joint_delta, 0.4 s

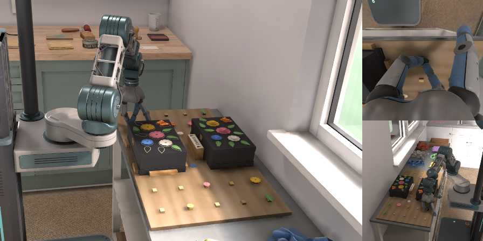R joints 51 -118 34 100 0 47 21, 327 245 52, 0 0 -100, 70 71 0, 4, tips 0 -9 158, 105 0 153, 0 13 158, -105 0 153. Torso joints 534. Base. Camera 45 -1431 837, 26 87 -42, 96 -26 7

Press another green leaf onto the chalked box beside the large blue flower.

R495512383495500620532496t500508496i496500502m500488494r501500501 B500500500
